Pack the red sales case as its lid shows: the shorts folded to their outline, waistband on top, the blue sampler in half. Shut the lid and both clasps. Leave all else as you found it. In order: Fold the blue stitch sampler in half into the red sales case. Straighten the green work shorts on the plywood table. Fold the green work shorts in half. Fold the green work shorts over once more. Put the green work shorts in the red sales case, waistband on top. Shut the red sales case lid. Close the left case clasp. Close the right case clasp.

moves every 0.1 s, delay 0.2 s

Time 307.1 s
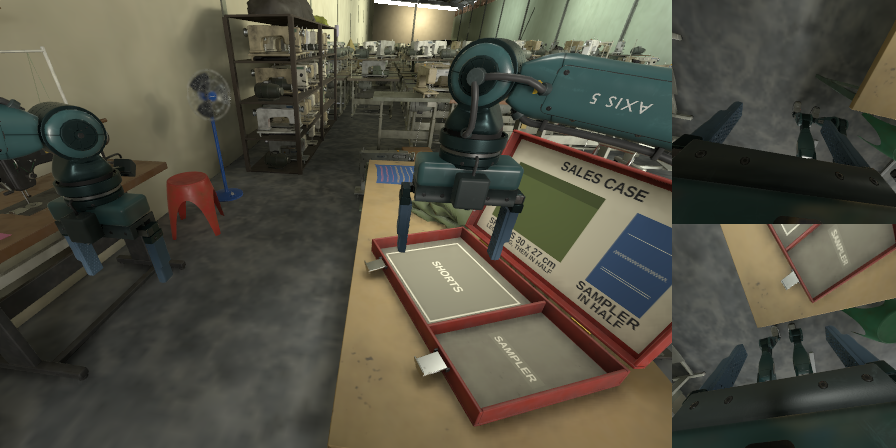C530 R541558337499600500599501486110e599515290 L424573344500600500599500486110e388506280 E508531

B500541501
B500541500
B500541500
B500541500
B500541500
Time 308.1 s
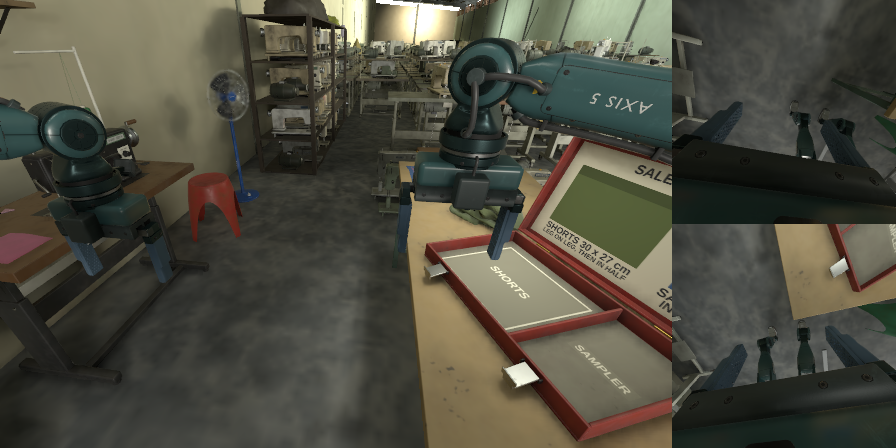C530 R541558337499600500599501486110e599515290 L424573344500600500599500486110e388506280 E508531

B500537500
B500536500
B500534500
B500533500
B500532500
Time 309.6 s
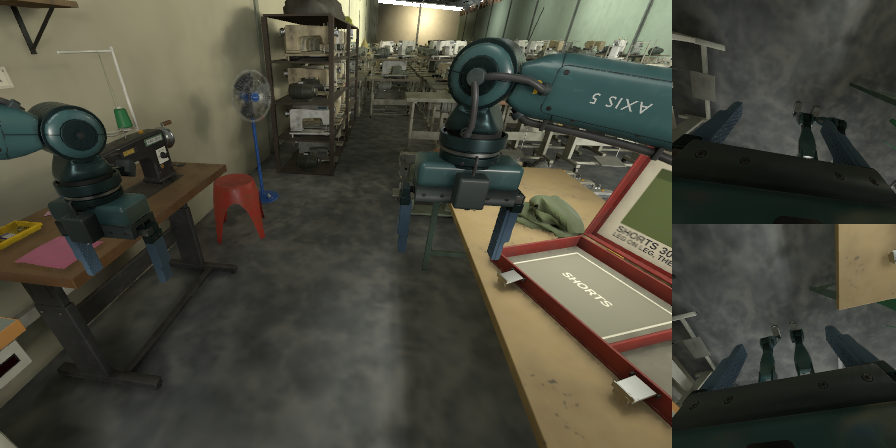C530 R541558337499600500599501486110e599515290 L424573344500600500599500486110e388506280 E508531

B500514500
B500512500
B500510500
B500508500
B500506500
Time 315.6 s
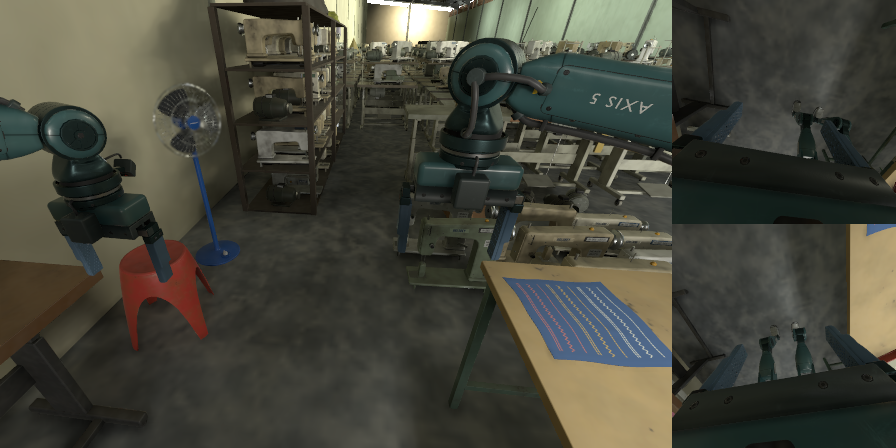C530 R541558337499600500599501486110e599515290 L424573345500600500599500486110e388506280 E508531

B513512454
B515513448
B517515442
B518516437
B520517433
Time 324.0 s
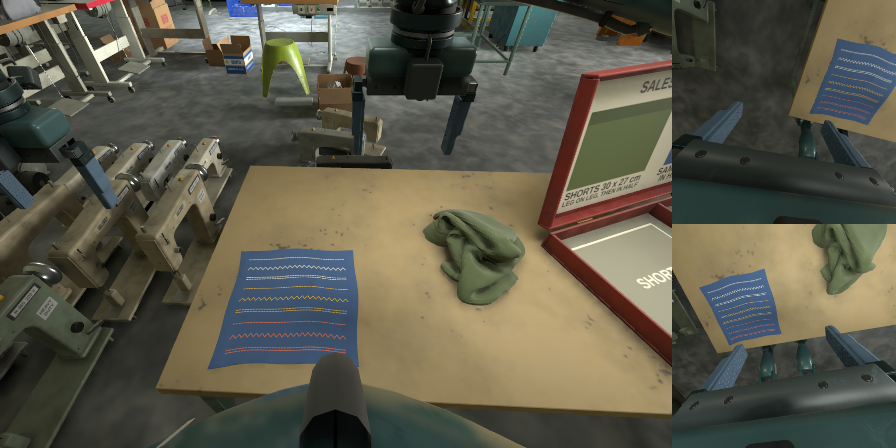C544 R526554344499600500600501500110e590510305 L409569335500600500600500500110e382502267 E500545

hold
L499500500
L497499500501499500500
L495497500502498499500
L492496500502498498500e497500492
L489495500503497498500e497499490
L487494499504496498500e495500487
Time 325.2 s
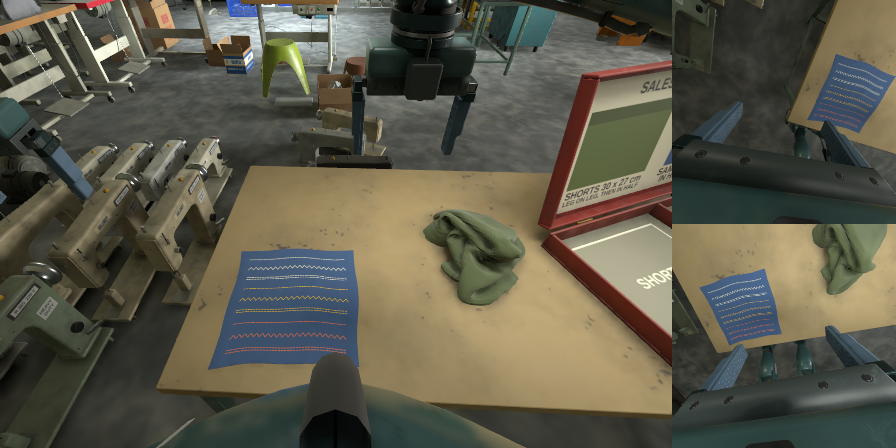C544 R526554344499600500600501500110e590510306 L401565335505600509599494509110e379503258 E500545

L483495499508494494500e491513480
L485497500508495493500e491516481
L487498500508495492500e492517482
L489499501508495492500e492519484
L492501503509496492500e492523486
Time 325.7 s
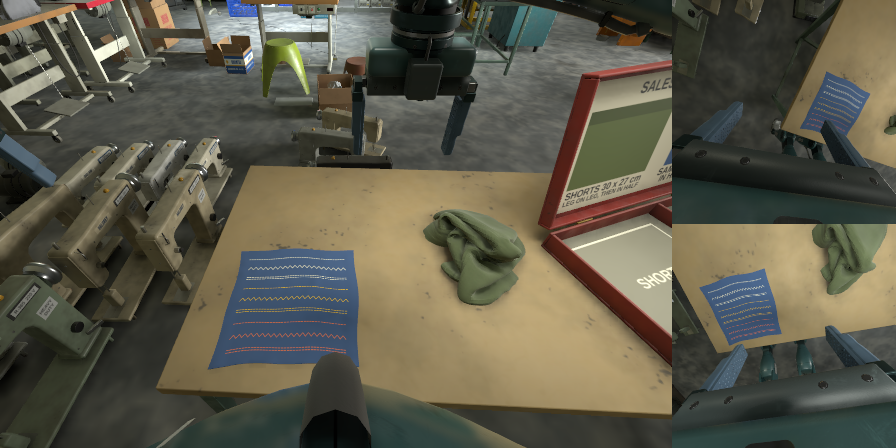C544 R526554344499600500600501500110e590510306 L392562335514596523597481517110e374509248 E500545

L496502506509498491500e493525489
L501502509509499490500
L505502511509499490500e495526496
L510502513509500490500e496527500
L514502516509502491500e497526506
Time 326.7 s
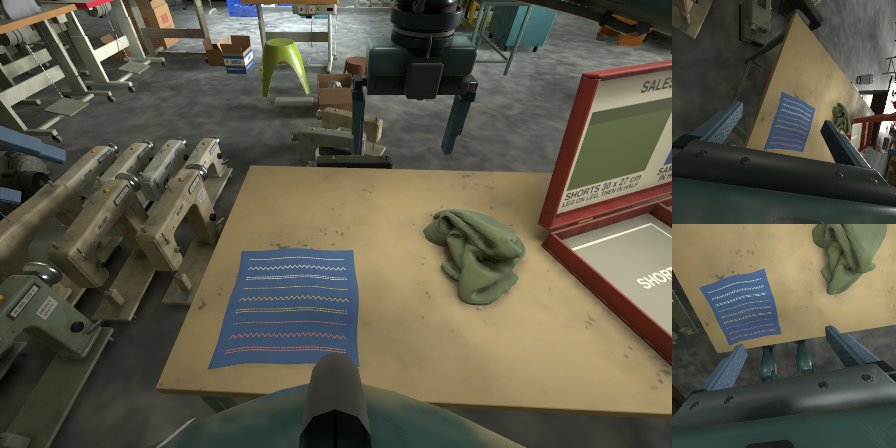C544 R526553344499600500600501500110e590510306 L396564345543576549584446510110e369536245 E500545

L546526519491508497500e511520541
L547527515488509500500e515516544
L548524512487509504500e518509546
L547521510487509507500e521501547
L543516509488509510500e523496544
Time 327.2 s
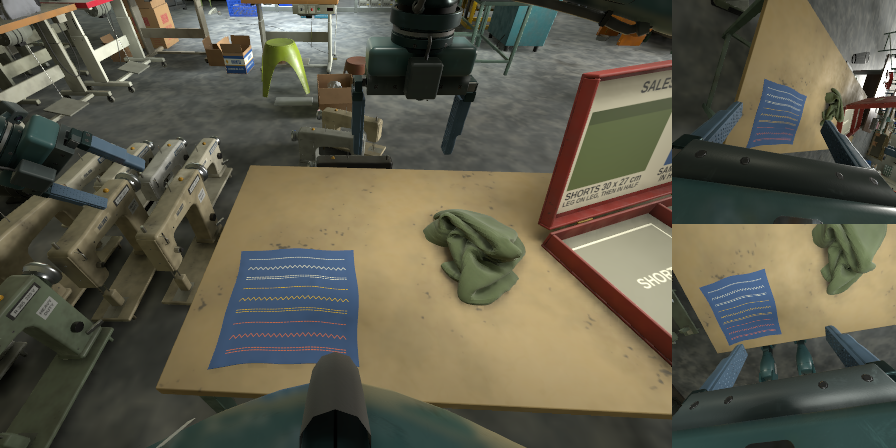C544 R526553344499600500600501500110e590510305 L419576355556576533579439506110e374548264 E500545

L538512507490509513500e525492542
L532507506492508515500e525489537
L526503505493506516500e525485533
L520500505495505516500e524481529
L515497506497504516500e523479525
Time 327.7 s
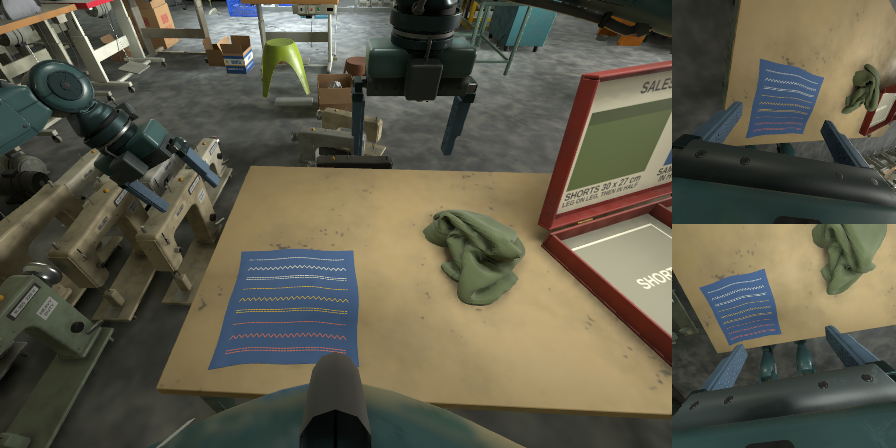C544 R526554344499600500600501500110e590510306 L441585359542590507590457503110e387546288 E500545

L511495506498503515500e521481520
Re500499500 L508494505499502514500e520483517
L505493504500501513500e516484512
L503493504500501511500e514485509
L502494504500500508500
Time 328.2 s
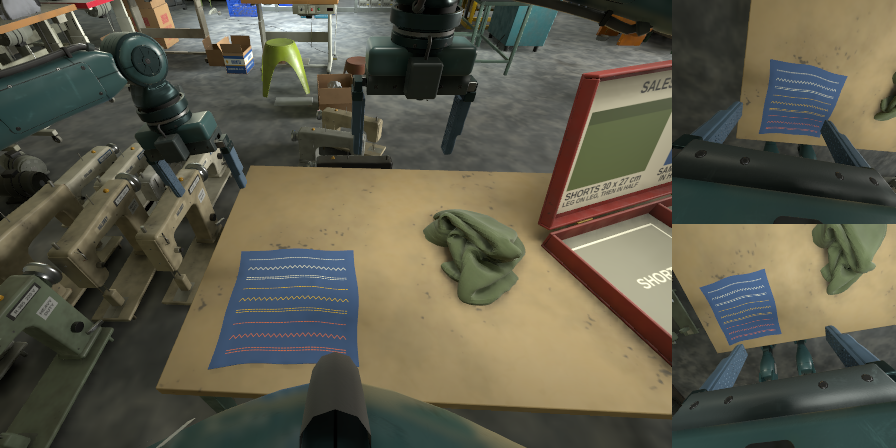C544 R526554344499600500600501500110e590510305 L448583362515599499599485499110e399536300 E500545

L501495503500500506500
L501497502501500504500
L500499500
hold
hold
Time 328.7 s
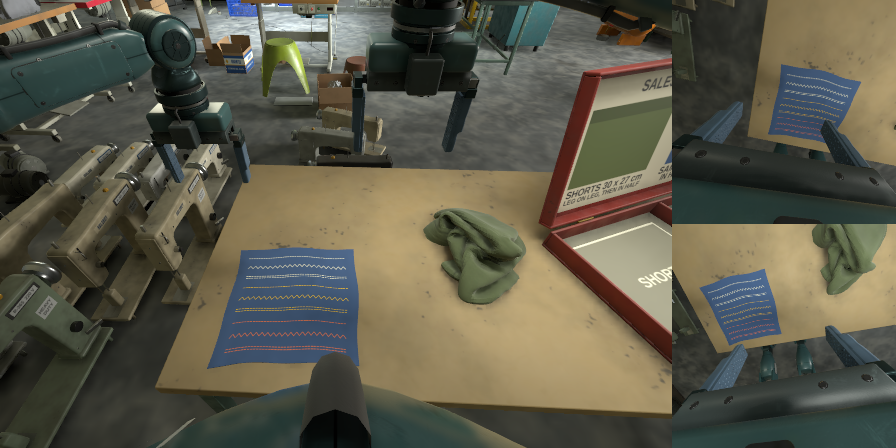C544 R526552344499600500600501500110e589509305 L449579364501600500600499498110e404529304 E500545

hold
R497504498500500500497 L502502501500500500497
R492508495500500500489 L505504501500500500489
R484515491 L511507502
R478522487500500500489 L515509503500500500489
R474527484 L518511504
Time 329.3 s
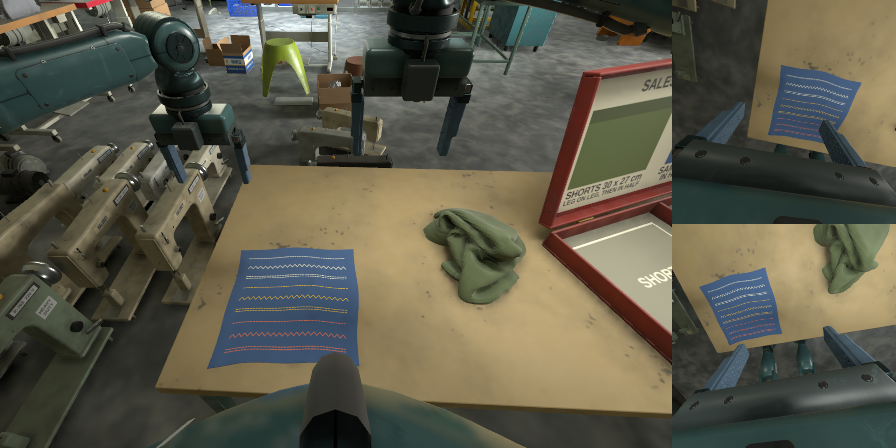C544 R524554343499600500600501500101e589510306 L450580364500600500600500499100e405530304 E500545

R471529482500500500490 L519512504500500500490
R470529481e482506509 L520513504
R470530481500501500490 L520513504500501500490
R470530481 L520513504
R470531482500500500489 L520514504500500500489
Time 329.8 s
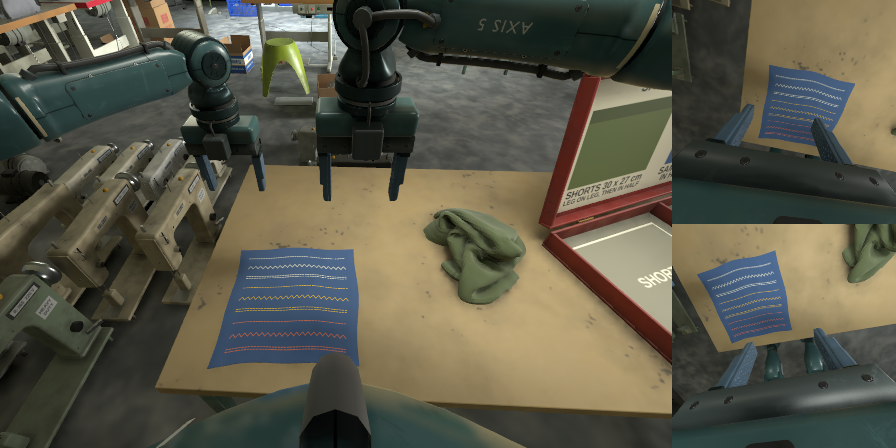C544 R510569335500600500600500500081e582515310 L460586366500600500600500499080e412533308 E500545

R469529482 L520513505
R470529481500500500489 L520513504500500499489
R470530481 L520513504
R470530482500500501491 L520512504500500500491
R472527484 L518512504
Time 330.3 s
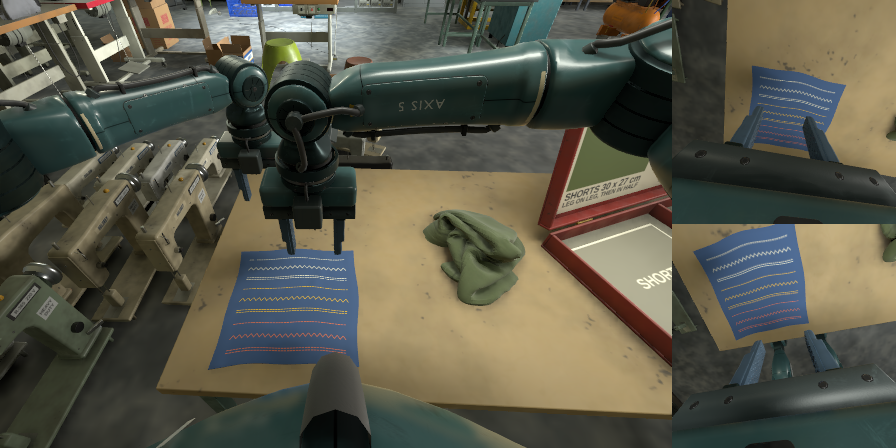C544 R494585324500600500600500499052e568522314 L470594368500600500600500498052e421537312 E500545

R476524485501501500497 L516511504500500500497
R482517489 L512507503
R489511493500500500500 L507504501
R495505497 L503502500
L501501500
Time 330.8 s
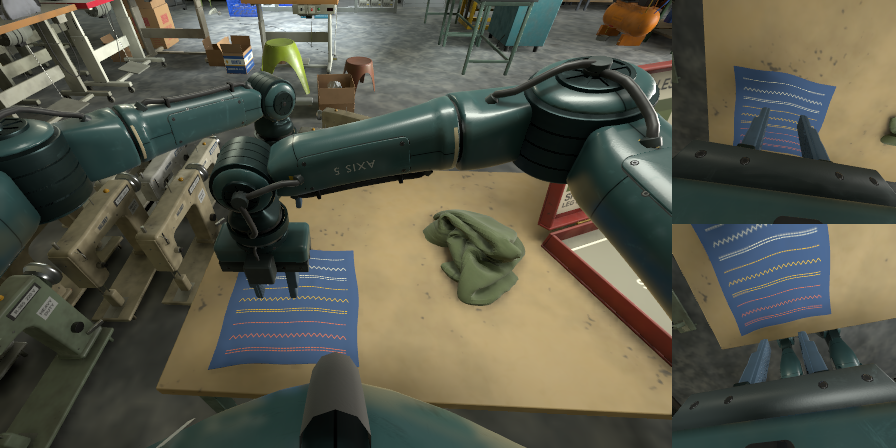C544 R481599316500600500600500498040e554529315 L480600370500600499600500498040e430540314 E500545

hold
hold
R500501500 L500502500
R500507500e500504500 L500507500e500504501
R500515500e500512500 L500514500e500512501
R500521500e500519500 L500521500e500519500
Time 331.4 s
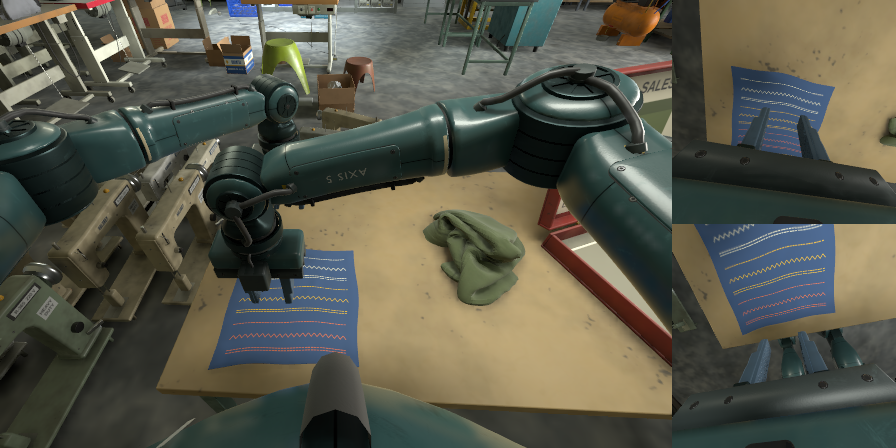C544 R479600315500600500600500498040e553529315 L480601370500600499600500498040e430541315 E500545

R500523500e500520500 L500523500e500520500
R501523500e500521500 L500523500e500521500
R501522500e501522500 L500522501e500522500
R500522500e501523500 L500522501e500522500
R500523500e500523500 L500523500e500523500
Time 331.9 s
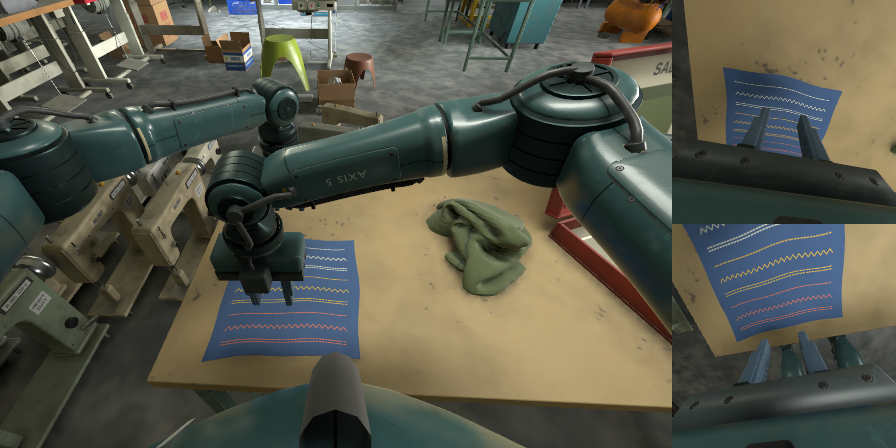C544 R479602315500600500600500498040e553529315 L480602370500600499600500498040e430540315 E500545

R500523500e500523500 L500523500e500523500
R500522500e500522500 L500522500e500523500
R500520500e500521500 L500520500e500521500
R500515500e501518500 L500516500e499518500
R500508500e501511500 L500508500e499511500
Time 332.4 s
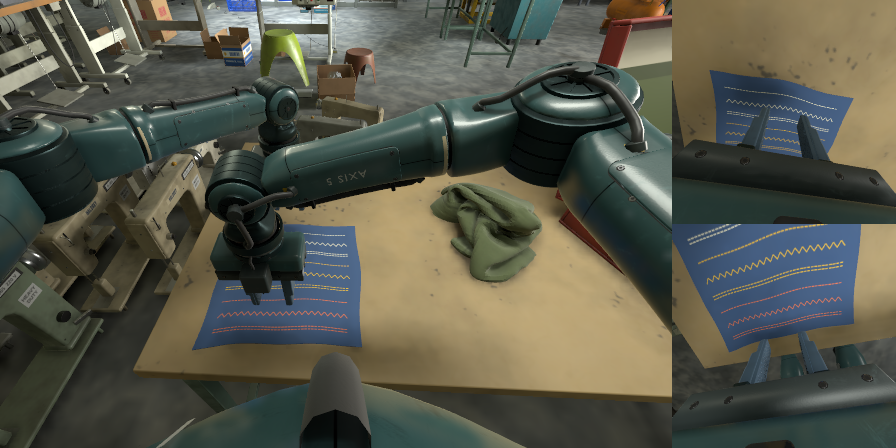C544 R479601315500600500600500498040e553528315 L480601370500600499600500498040e430539315 E500545

hold
hold
hold
hold
R500509500 L500509500
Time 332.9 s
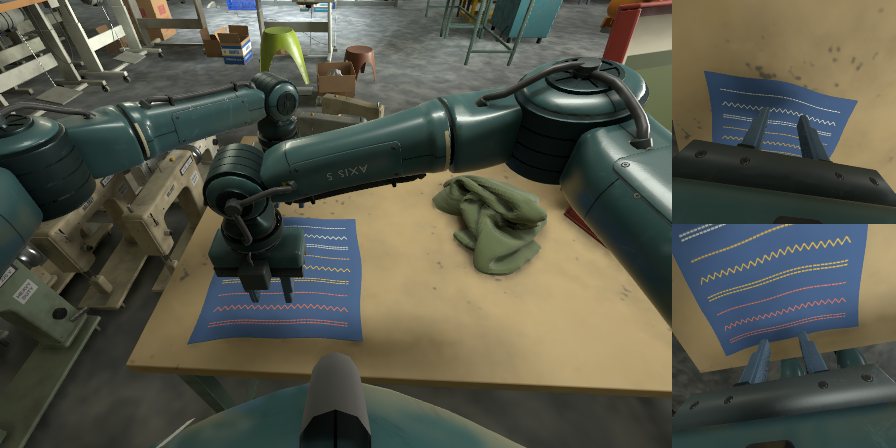C544 R479600315500600500600500498040e553528315 L480600370500600500600500498040e430539315 E500545

R500517500 L500517500
R500523500 L500524500
R500526501 L499526500
R500525501 L500524500501500500500
R500520500 L500520500
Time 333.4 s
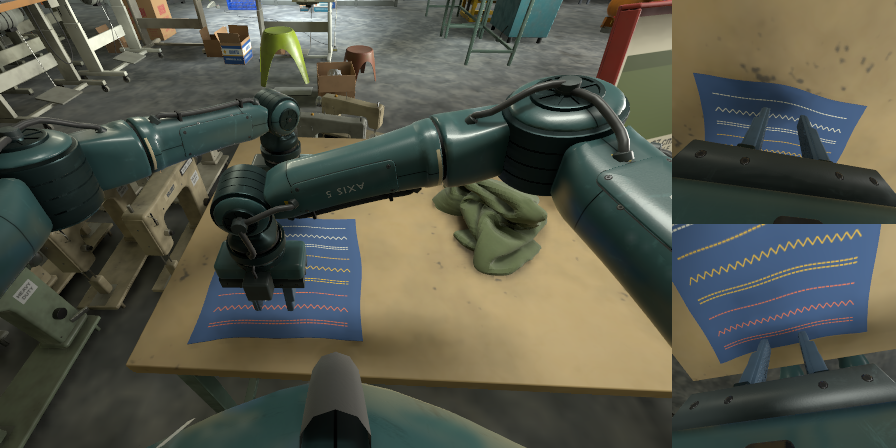C544 R479607315500600500600500498040e552532315 L480607370500600499600500498040e431543315 E500545

R500511499 L500512500
hold
hold
R500501500
R500503500 L500502500
R500505500 L500505500
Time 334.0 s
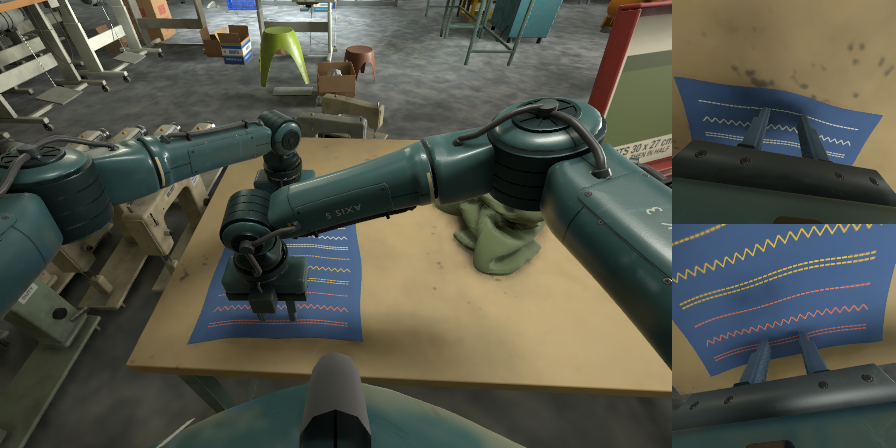C544 R479614315500600500600500498040e551536315 L480614370500600500600500498040e432547314 E500545

R500506500 L500507500
R500506500 L500507500
R500505500 L500505500
hold
R500502501
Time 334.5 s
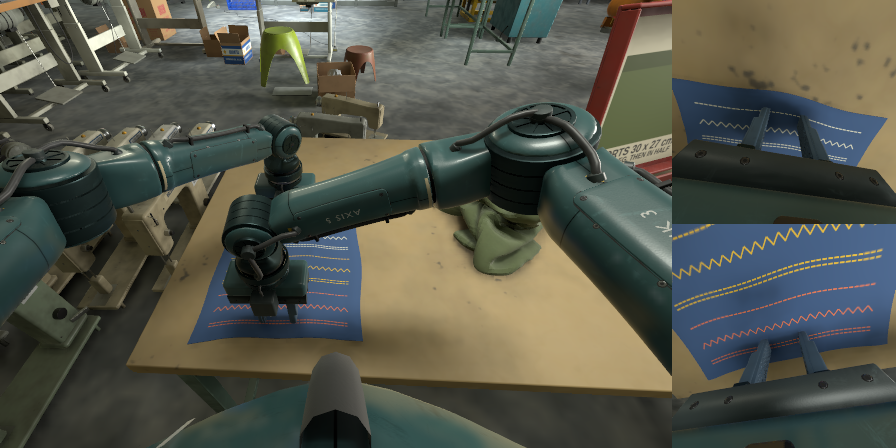C544 R479616315500600500600500498040e551538315 L480616371500600500600500498040e432548314 E500545

R500502501
L500503500
L500502500
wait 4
R500501501
hold
hold
R501501500501500500490 L500502500500500500490
R501501500501500500490 L500502500500500500490
R500502500500500500490 L500502500500500500490
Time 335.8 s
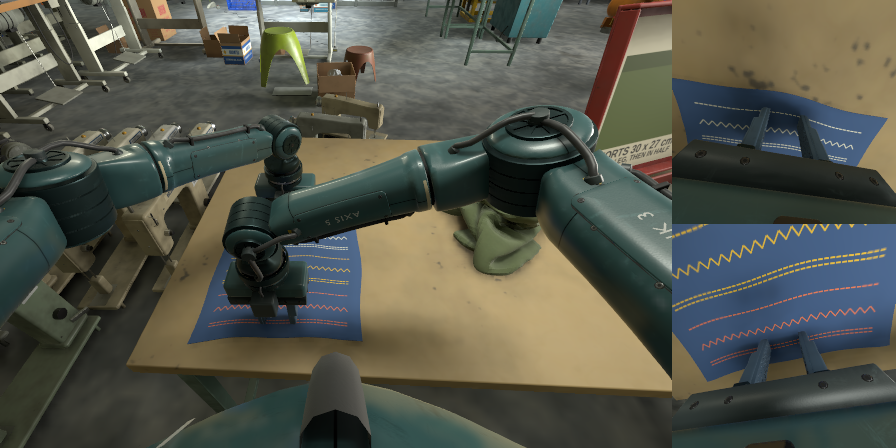C544 R479617316500600500600500498039e551538315 L480616371500600500600500498040e432548314 E500545

R500502501500500500490 L500502500500500500490
R500501500500500500490 L500502500500500500490
R500502500500500499490 L500502499500500500490
R500502500500500499493 L500502499500500500490
R500501500500500500495 L500502500500500500494
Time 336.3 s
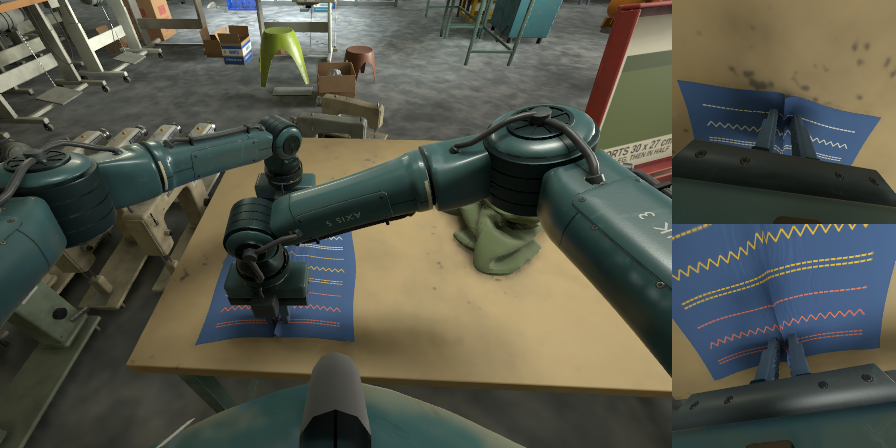C544 R479617316500600500600500498011e551538315 L480616371500600500600500498015e432548314 E500545

L500502500499500500495
hold
R500502501 L500502500500500500500
hold
hold
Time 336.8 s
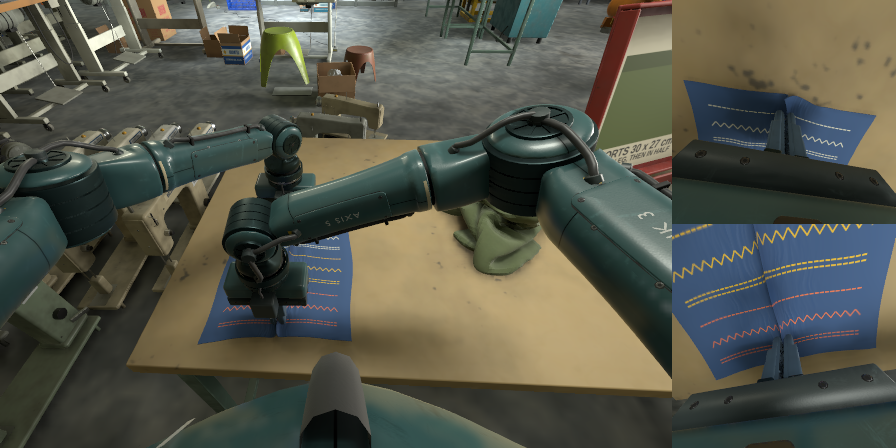C544 R479617315500600500600500498003e551538315 L480616370500600500600500498002e432548314 E500545

hold
R501501500
hold
R500502501
hold
hold
hold
R500501500 L500503500
hold
L500502500
R500502501
hold
hold
R500501500
hold
hold
R500502500
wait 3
R500501501
hold
hold
R500502500
hold
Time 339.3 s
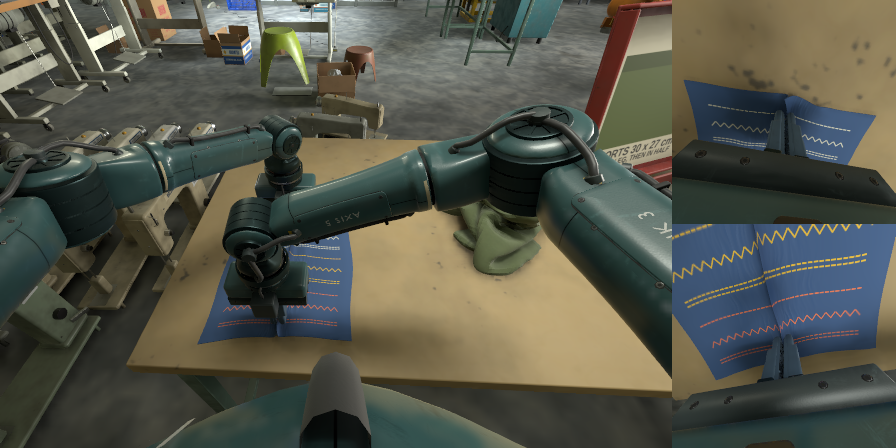C544 R479617316500600500600500498003e551538315 L480616370500600500600500499002e432549314 E500545

hold
hold
R500501500
hold
hold
R500502500
hold
hold
R500501500
hold
R500502500
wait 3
R500501500
hold
hold
R500499500 L500500500
R500496500 L500497500
R500491501 L500491500
R500486500 L500485501
R500481500 L500481501
R500477500 L500478500
R500476500 L500476500
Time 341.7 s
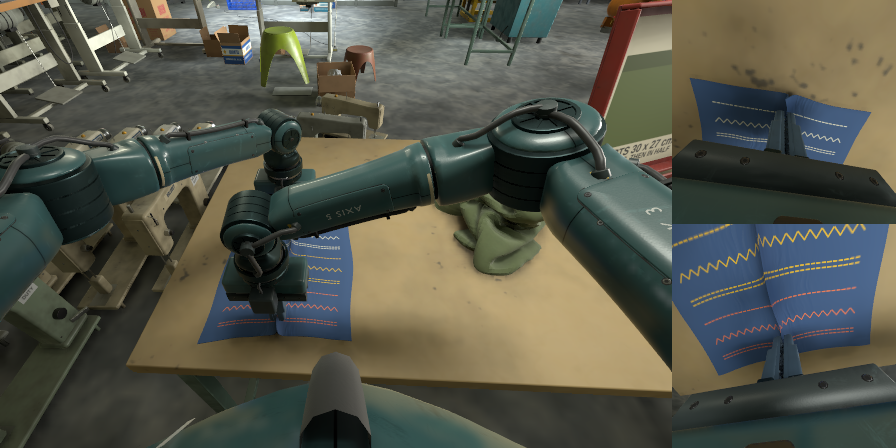C544 R479614316500600500600500498003e551536315 L480613370500600500600500498002e431547314 E500545

R500476499 L500476500
R500476500 L499477500
R500476500 L499477500
R500477500 L500477501
R500478500 L501477500e500485501
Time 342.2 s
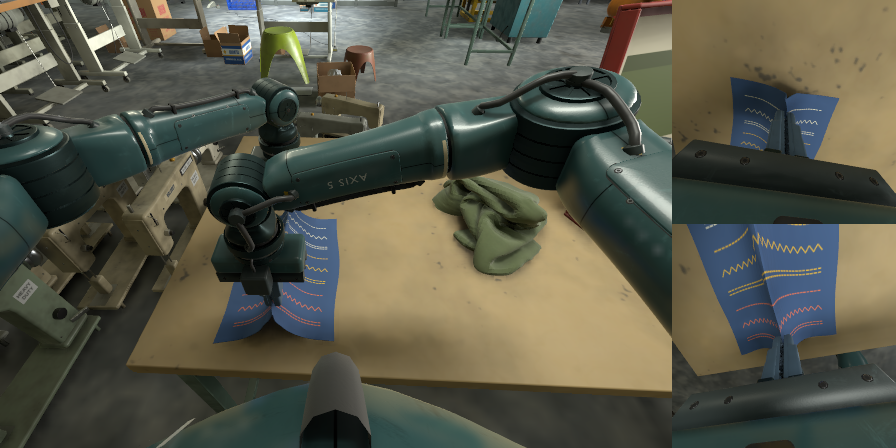C544 R479601315500600501600500498003e553529315 L480601370500600500600500498002e430541315 E500545

R500478500 L501478500
R500478499 L500478500
R500478497 L500478498
R499478495 L500478496
R499479493 L499479493
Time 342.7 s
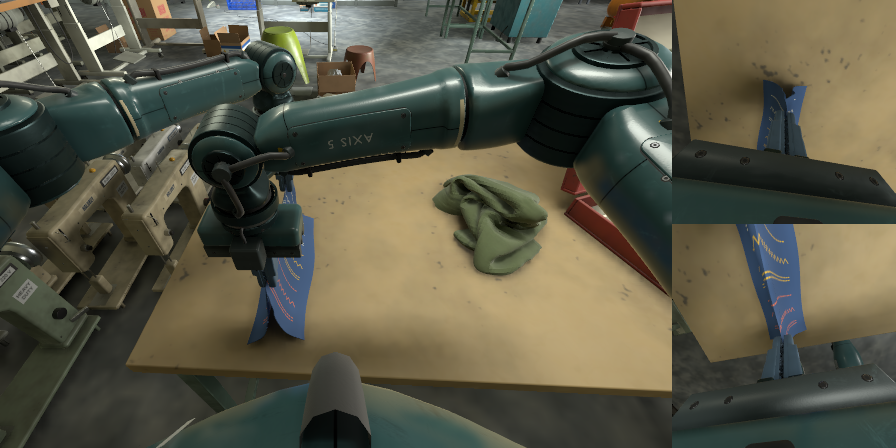C544 R479588315500600501600500498003e554523315 L480588370500600500600500498002e430534315 E500545

R500479490 L500480490
R500480487 L500480488
R500481486 L500481487
R499483487 L500483488
R500486489499500500500 L500486490
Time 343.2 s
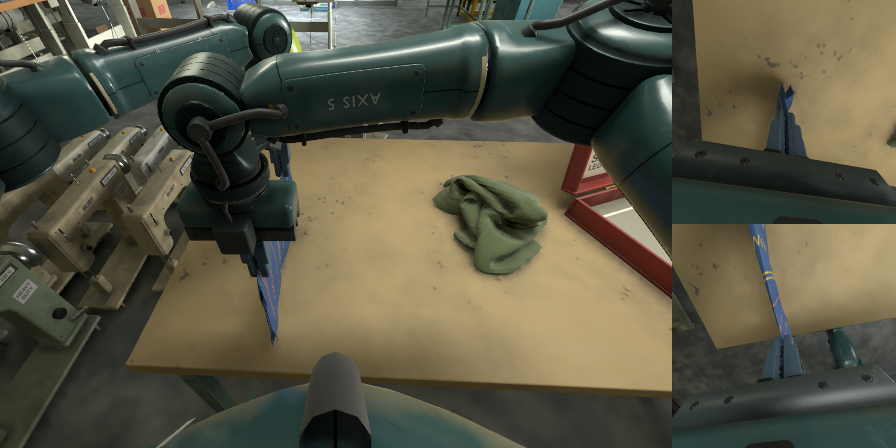C544 R479577311500600501600500498003e555517313 L480577366500600500600500498002e427529314 E500545

R500491493 L500491492
R500495496 L500495496
L500498498
R500500499
hold
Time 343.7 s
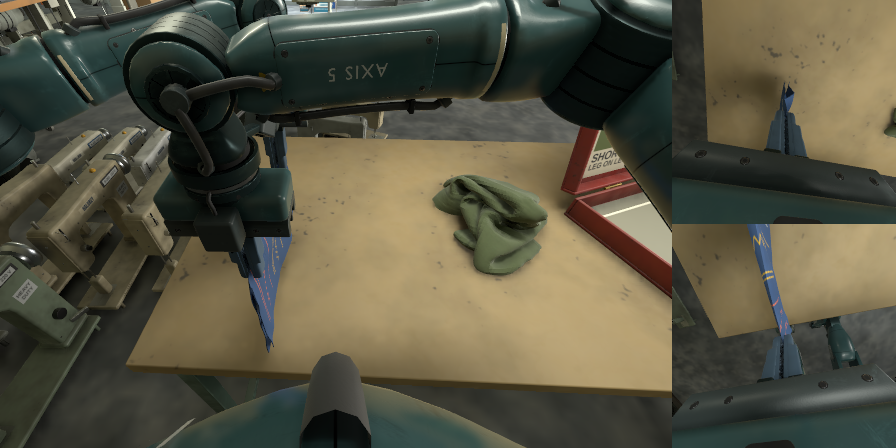C544 R479571306500600500600500498003e554514312 L480570361500600500600500498002e424527313 E500545

hold
hold
hold
hold
hold
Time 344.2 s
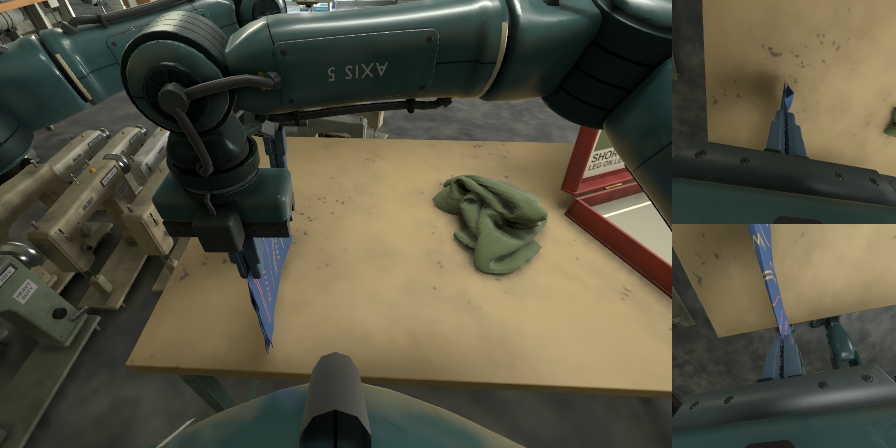C544 R479571306500600500600500498003e554514312 L480570361500600500600500498002e424527312 E500545

hold
hold
hold
hold
hold
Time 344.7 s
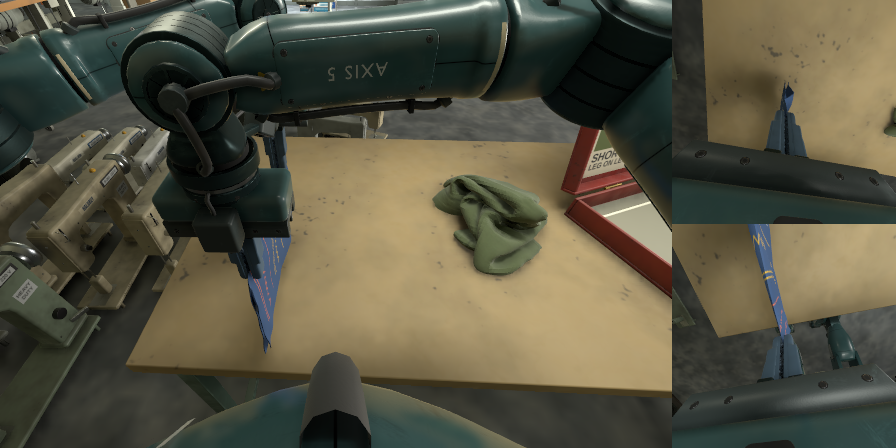C544 R479571306500600500600500499003e554514312 L480570361500600500600500498002e424527312 E500545

hold
hold
R500496500e500493499 L500497500e500494500
R500489500e500486499 L500489500e500486500
R500481500e500480500 L500481500e500480500
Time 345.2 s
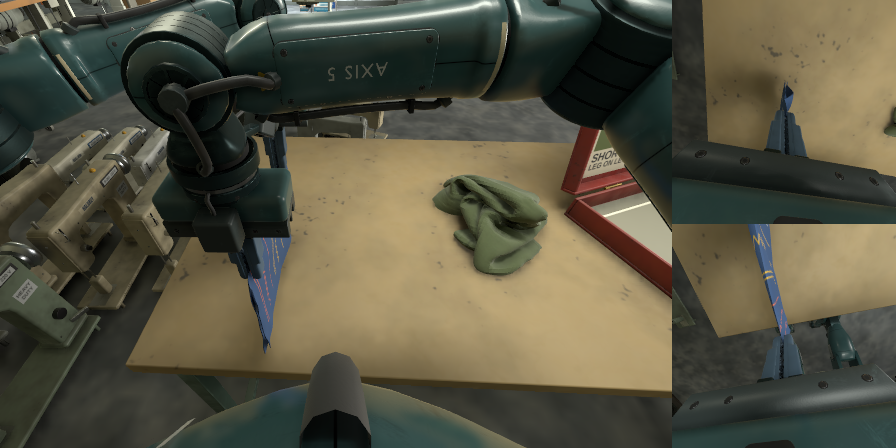C544 R479571306500600500600500499003e554514312 L480570361500600500600500498002e424527312 E500545

R500476500e500477500 L500476500e500477500
R500475500e500476500 L500475501e500476500
R500477500e500477500 L500477500e500477500
R500482500e500480500 L500482500e500480500
R500491500e500488500 L500491500e500488500
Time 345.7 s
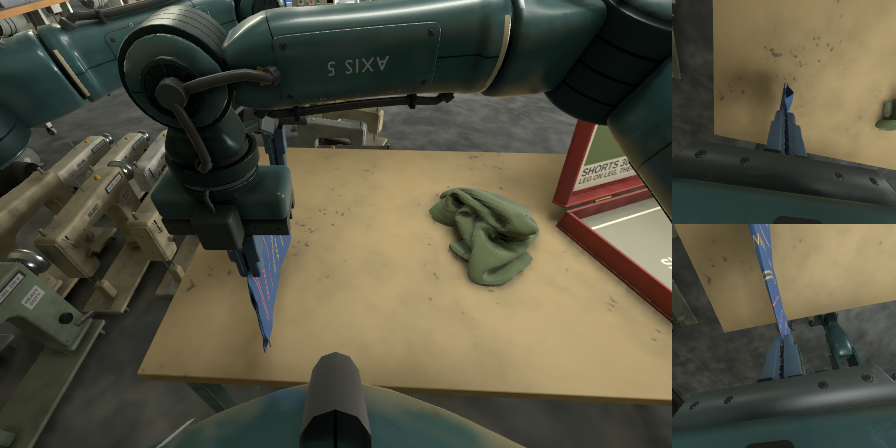C544 R479570306500600500600500499003e554514312 L480570361500600500600500498002e424527312 E500545

Re500496500
hold
hold
hold
hold
B500498500
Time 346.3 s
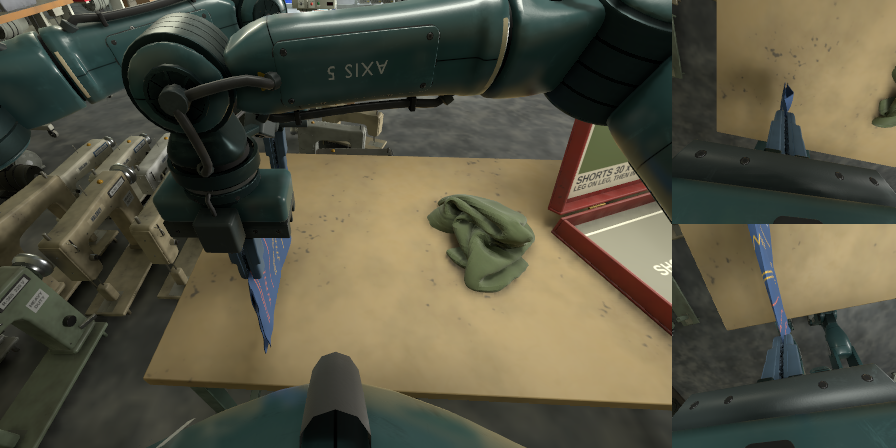C544 R479571306500600500600500498003e554513312 L480570361500600500600500498002e424526312 E500545

B500496500
B500494500
B500492500
B500489500
B500487500
B500485500
